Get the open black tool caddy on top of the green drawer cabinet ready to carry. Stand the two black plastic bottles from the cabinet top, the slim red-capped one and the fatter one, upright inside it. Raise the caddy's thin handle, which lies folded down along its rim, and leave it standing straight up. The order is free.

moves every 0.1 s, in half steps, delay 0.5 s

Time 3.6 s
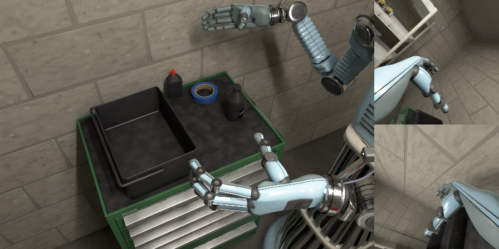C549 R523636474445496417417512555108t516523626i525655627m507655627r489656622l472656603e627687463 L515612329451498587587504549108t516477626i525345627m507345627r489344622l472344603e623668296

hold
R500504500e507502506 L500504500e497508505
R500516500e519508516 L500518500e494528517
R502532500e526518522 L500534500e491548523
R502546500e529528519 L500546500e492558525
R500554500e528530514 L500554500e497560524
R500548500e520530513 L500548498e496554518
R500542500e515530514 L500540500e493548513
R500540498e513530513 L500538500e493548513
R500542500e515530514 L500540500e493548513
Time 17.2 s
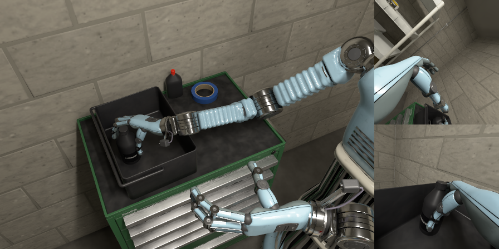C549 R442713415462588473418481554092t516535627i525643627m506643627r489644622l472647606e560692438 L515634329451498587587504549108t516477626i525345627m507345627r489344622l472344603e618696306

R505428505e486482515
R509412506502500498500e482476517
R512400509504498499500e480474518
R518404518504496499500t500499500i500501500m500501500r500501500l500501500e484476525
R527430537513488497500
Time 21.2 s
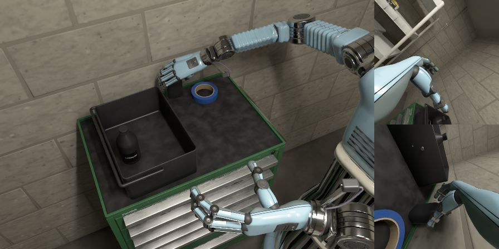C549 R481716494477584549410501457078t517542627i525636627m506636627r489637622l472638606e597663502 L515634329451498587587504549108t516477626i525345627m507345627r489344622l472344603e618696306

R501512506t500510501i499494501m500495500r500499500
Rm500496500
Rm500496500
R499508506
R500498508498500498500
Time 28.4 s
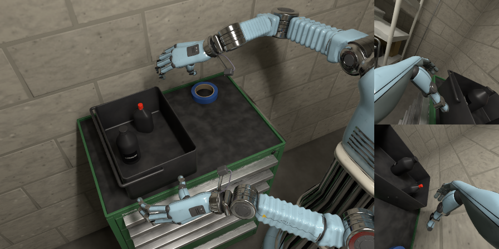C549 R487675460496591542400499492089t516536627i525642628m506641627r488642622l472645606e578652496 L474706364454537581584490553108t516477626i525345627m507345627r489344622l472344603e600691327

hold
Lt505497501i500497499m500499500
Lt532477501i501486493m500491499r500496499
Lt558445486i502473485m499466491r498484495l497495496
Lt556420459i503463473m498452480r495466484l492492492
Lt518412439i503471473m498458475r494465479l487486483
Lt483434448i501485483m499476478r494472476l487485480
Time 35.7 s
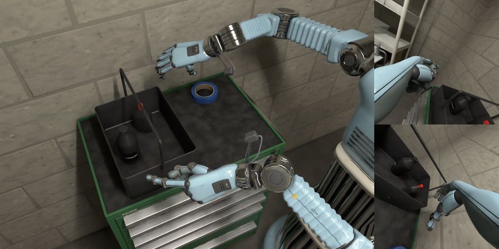C549 R487675460496591542400500492089t516536627i525642628m506641627r488642622l472645606e578652496 L489669360454538580584490554000t534381585i532334627m506437569r490442563l479442556e600677303

hold
hold
hold
hold
hold
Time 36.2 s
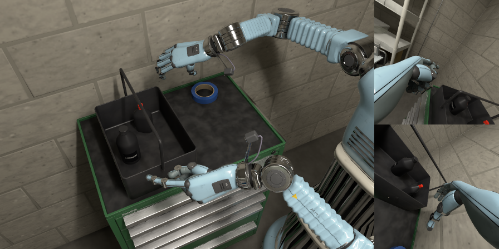C549 R487675460496591542400500492089t516536627i525642628m506641627r488642622l472645606e578652496 L489669360454538580584490554000t534381585i532334627m506437569r490442563l479442556e600677303

done
